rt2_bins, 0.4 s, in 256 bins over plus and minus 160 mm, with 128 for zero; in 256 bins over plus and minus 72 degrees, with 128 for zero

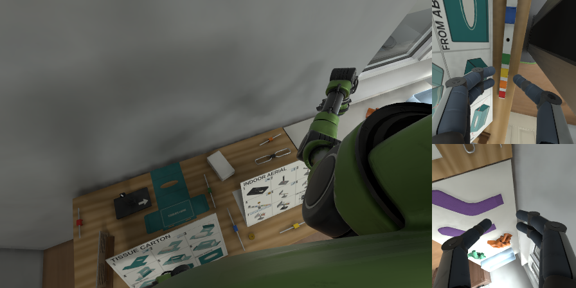R 460 -745 1088, 27 -32 -91, 94 -11 32, 42, tips 0 -30 145, 12 29 147, -12 29 147. L 42 97 834, 18 0 -98, -98 1 -18, 30, tips 0 24 146, 12 -23 146, -12 -23 146. Base. Camera 95 -27 1829, 47 -18 -87, -36 -93 0

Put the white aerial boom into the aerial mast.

0 128 128 128 128 128 128 169 128 128 128 128 128 128 128 128 128 128 128 127 128 128 128 195 128 128 128 128 128 128 128 128 128 128 128 128
